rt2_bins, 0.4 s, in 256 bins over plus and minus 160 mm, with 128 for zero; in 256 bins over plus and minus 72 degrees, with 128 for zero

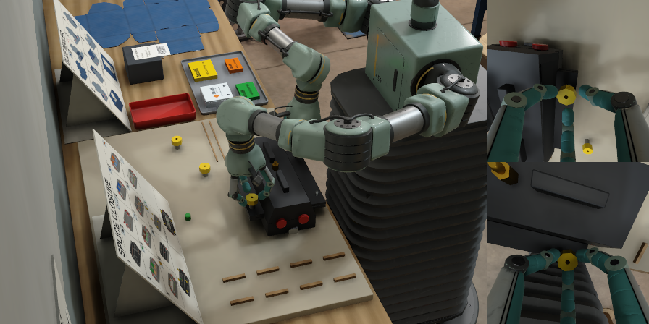R 337 2 101, 11 0 -99, -27 -96 -3, 24, tips 0 -21 146, 18 11 147, -16 9 146. L 508 161 112, -11 0 -99, 82 57 -9, 35, tips 0 26 147, 22 -13 146, -22 -12 146. Base. Camera 844 1470 1291, -19 -76 -62, -97 26 -2

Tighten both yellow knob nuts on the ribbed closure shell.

0 128 128 128 136 131 48 243 128 133 125 123 125 124 133 124 125 128 128 124 136 124 217 208 128 124 128 125 130 128 130 130 129 128 128 128
